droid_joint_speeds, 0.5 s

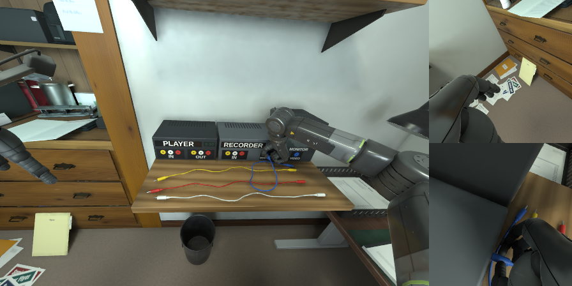R joints 114 62 -98 87 -105 96 -38, 565 -445 33, 41 23 -88, -31 -87 -37, 0, tips 16 36 106, 19 57 108, 6 45 63, -10 43 56, -22 42 51. L joints 153 40 -113 111 -85 102 -59, 468 225 204, 15 -9 -98, -50 -86 0, 96, tips 15 12 123, 21 -106 124, 4 -106 125, -13 -107 122, -28 -104 102. Torso joints 182. Base. Head -20 22. Camera 166 -33 407, 80 -31 -51, -33 -94 6

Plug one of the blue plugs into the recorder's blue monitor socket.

[0.00, 0.03, 0.00, 0.05, -0.02, -0.01, 0.03, 0.95, -0.002, -0.009, 0.002, -0.003, 0.008, 0.000, 0.000, 0.000, 0.000, 0.000, 0.000, 0.000, 0.000, 0.000, 0.000, 0.00, 0.00, 0.00, 0.00, 0.00, 0.00, 0.00, 0.00, 0.000, 0.000, 0.000, 0.000, 0.000, 0.000, 0.000, 0.000, 0.000, 0.000, 0.000, 0.000, 0.000, 0.000, 0.000, 0.000, 0.000, 0.000, 0.000, 0.00, 0.00]
